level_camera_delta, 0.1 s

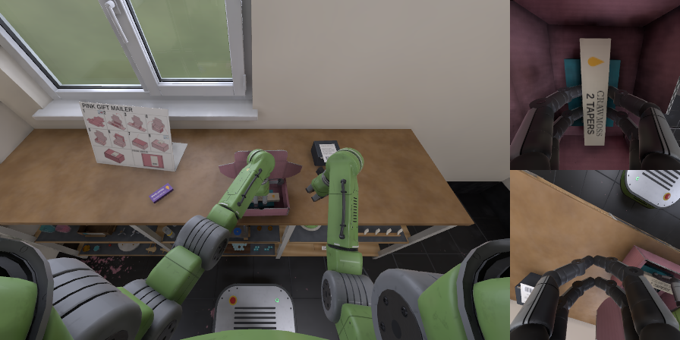R 237 656 360, 0 98 20, -90 9 -43, 0, tips 19 -8 146, 18 5 146, -18 5 145, -18 -8 145. L 21 764 398, 1 100 0, 2 0 -100, 29, tips 19 22 146, 18 -23 146, -18 -22 146, -18 23 146. Base. Head 0 54. Camera 1599, 0 81 58, 100 0 0

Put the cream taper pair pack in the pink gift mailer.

R500500500500500500501t500503500i500496499m500497499r500504499 L499502499500500500501t500501500i500499500m500499500r500501500 B500500500
